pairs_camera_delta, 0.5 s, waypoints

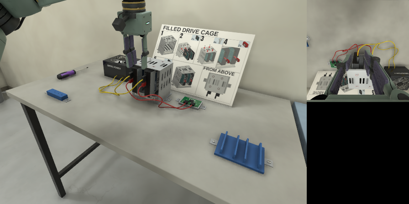R -51 -132 560, 1 81 58, -87 -28 41, 36. Base. Camera 368, 4 -86 -51

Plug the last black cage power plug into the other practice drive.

position x=-36 y=-14 z=-87 rotation rx=-0.4 ry=-0.1 rz=+0.1 | base forward=+0 left=+0 turn_left=+0.0
